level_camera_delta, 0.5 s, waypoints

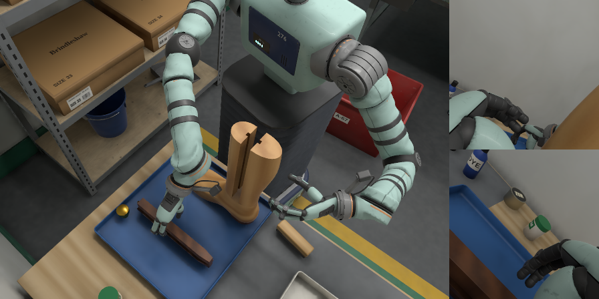R -90 853 326, 0 100 0, -63 -1 -78, 43, tips 12 12 104, 17 68 105, 3 68 105. L 167 684 343, -78 7 62, 62 -4 79, 62, tips 13 -2 105, 18 -77 105, 3 -77 105. Camera 934, 5 84 55, 100 -6 0

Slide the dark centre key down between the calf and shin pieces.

R499540499500500500499t500501500i500499500m500499500 L500500500500500500501t500501500i500500500m500500500
